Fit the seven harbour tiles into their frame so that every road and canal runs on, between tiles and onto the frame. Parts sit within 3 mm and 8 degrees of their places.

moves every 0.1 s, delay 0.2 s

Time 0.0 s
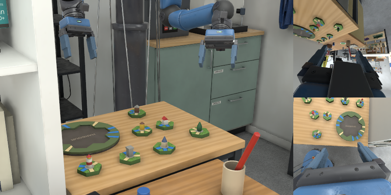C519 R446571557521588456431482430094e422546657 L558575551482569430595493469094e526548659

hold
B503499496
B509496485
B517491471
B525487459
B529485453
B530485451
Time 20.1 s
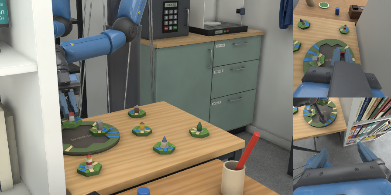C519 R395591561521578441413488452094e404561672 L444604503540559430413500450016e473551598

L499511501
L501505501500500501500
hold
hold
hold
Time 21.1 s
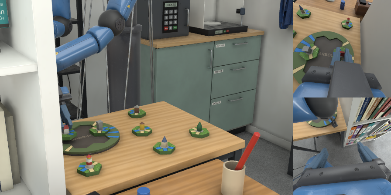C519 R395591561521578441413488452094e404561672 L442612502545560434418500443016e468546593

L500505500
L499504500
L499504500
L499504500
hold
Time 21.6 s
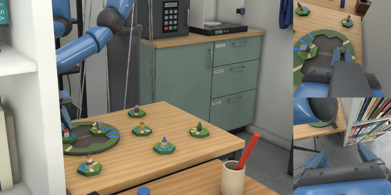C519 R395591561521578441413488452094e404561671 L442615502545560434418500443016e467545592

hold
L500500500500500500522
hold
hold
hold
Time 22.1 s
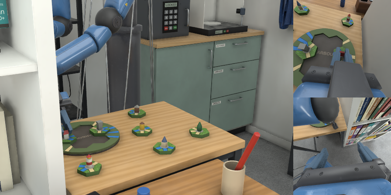C519 R395591561521578441413488452094e404561672 L442615502545560434418500443030e466544591

L500500500
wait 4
L500499500
L500493500
L500487500
L501480500
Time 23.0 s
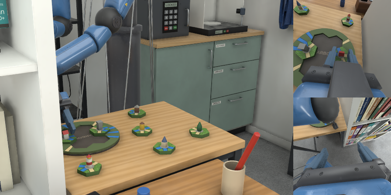C519 R395591561521578441413488452094e404561672 L442614502545560434418500443038e466545592

L502476501500499500500
L509478504501496500500
L518484507501492500500
L528492509500488500500
L536497512500485500500
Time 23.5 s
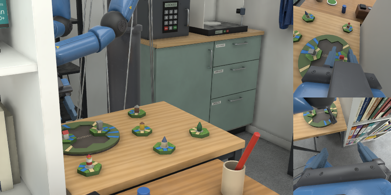C519 R395591561521578441413488452094e404561671 L447603504550561439423500437038e471549596

L543500515501484501500
L546500516501485501500
L548500517501485500500
L547500517501484500500
L547502517501484501500
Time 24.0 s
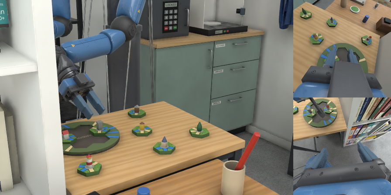C519 R395591561521578441413488452094e404561671 L469603512564563455442500419038e481554600

L546505517500485501500
L542507516500485501500
L537508514501485501500
L529507511501487500500
L520506508500490500500
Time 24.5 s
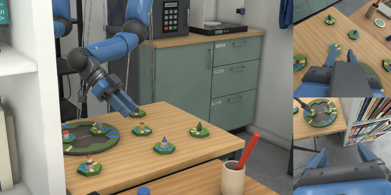C519 R395591561521578441413488452094e404561671 L495606521573565478471500404038e490557604

L510503505
hold
L500499500500500500500
hold
hold
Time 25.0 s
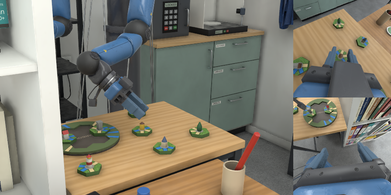C519 R395591561521578441413488452094e404561672 L499607523574565483477500403038e491557604

hold
L500504500
L500509500
L500513500
L500515500
L500515500
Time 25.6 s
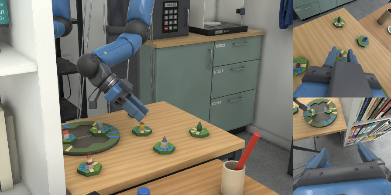C519 R395591561521578441413488452094e404561671 L499611523574565483477500403038e491557603

L500513500500500500462
L500508500
L500504500
hold
hold
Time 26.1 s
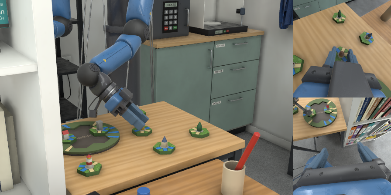C519 R395591561521578441413488452094e404561671 L499617523574565483477500403027e490556601

hold
hold
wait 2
L498495499500505500500
L497489497500510500500
L496484496500514500500
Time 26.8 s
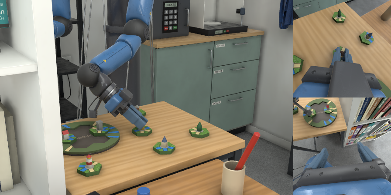C519 R395591561521578441413488452094e404561672 L498615522573565479472500404014e490557603

L495481494500517500500
L494484493500519500500
L494488493499519500500
L493494493499518500500
L492498493500518499500
